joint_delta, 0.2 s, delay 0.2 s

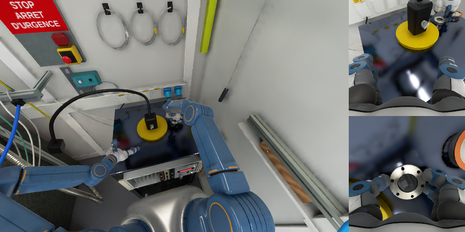R joints 5 81 7 52 121 -45 -20, 666 -188 22, 24 -22 -95, -57 -82 5, 57, tips 0 -41 112, 17 36 111, -16 41 113. L joints 51 53 28 136 -29 -42 40, 458 160 132, 76 -41 -50, -48 -88 0, 115, tips 0 72 116, 15 -71 117, -15 -71 117. Torso joints 335. Camera 56 -20 787, 64 -17 -75, -26 -97 0

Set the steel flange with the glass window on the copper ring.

R501492500509499502503485t500512497i497492497m501488497 L500500500501500500500500t500500500i500500500m500500500
